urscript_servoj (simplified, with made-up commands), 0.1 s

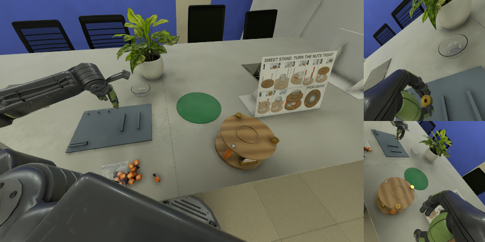R joints 129 67 -96 89 -55 90 151, 422 -318 346, -2 -2 -100, 51 86 -3, 36, tips 15 21 125, 23 72 125, 6 73 125, -10 40 66, -22 39 60. L joints 97 91 -95 123 54 -86 81, 389 473 116, -1 1 -100, -65 -76 0, 19, tips 16 -28 124, 24 -61 125, 6 -64 125, -9 -41 58, -21 -40 53. Torso joints 296. Base. Head 20 50. Camera 92 27 510, 60 22 -77, 34 -94 0
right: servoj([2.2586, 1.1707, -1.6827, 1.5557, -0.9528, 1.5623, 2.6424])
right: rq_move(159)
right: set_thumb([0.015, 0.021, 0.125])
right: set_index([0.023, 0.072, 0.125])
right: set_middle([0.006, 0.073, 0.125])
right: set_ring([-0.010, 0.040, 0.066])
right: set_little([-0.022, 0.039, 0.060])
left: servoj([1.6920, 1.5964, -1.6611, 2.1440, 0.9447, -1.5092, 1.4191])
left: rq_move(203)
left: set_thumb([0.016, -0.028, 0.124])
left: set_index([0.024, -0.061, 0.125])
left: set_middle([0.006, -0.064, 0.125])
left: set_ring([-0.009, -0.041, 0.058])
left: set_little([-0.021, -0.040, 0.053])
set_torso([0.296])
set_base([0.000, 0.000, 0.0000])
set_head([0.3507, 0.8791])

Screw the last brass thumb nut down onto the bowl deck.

right: set_ring([-0.010, 0.040, 0.065])
right: set_little([-0.021, 0.039, 0.060])
left: servoj([1.7660, 1.3984, -1.6773, 2.1104, 0.9969, -1.6149, 1.5123])
left: rq_move(244)
left: set_thumb([0.017, -0.044, 0.120])
left: set_index([0.023, -0.054, 0.123])
left: set_middle([0.005, -0.056, 0.122])
left: set_ring([-0.010, -0.042, 0.056])
left: set_little([-0.021, -0.041, 0.051])
set_base([0.000, 0.000, 0.0001])
